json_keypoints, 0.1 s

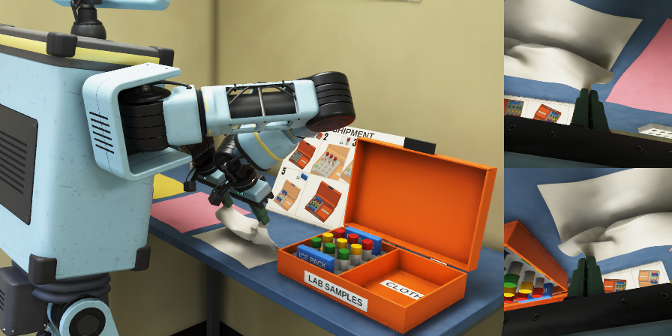R 391 -140 96, 49 1 -87, -1 100 0, 2. L 399 14 96, 50 2 -87, -2 100 1, 3. Base. Camera -541 -1171 636, 63 73 -28, 76 -65 2
{"right": {"points": [332.5, -140.3, 201.0, 391.5, -150.8, 96.4, 391.3, -128.3, 96.4]}, "left": {"points": [339.2, 11.9, 200.1, 398.6, 25.3, 96.1, 399.0, 2.7, 95.9]}, "base": [0.0, 0.0, 0.000]}

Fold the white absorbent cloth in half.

{"right": {"points": [310.4, -139.7, 187.2, 375.1, -149.8, 86.0, 374.9, -127.9, 86.1]}, "left": {"points": [317.3, 11.1, 186.7, 381.7, 25.6, 85.9, 382.1, 2.0, 85.5]}, "base": [0.1, -0.2, 0.000]}
